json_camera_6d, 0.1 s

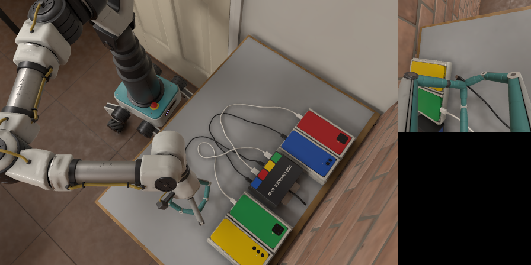R 1 251 905, 25 72 65, -34 -57 75, 0, tips 0 -2 164, 8 2 166, -8 2 167. Camera 955, -6 -36 -93
{"arm": {"position": [0.001, 0.251, 0.905], "rotation": [-0.906, 0.411, -0.098, -0.337, -0.565, 0.753], "gripper": 0.000, "thumb": [0.000, -0.002, 0.164], "index": [0.008, 0.002, 0.166], "middle": [-0.008, 0.002, 0.167]}}

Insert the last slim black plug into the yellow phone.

{"arm": {"position": [0.010, 0.253, 0.904], "rotation": [-0.805, 0.570, -0.165, -0.488, -0.476, 0.732], "gripper": 0.000, "thumb": [0.000, 0.002, 0.162], "index": [-0.002, -0.001, 0.161], "middle": [0.002, -0.002, 0.161]}}
